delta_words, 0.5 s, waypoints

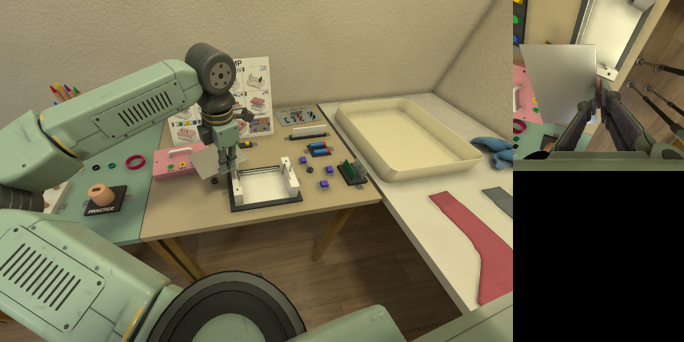R -81 387 365, 0 100 0, 55 0 -83, 5. Base. Camera 545, 0 75 66, 100 0 0

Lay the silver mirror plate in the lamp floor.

R right 97 down 3 near 15 cw 23 close 5
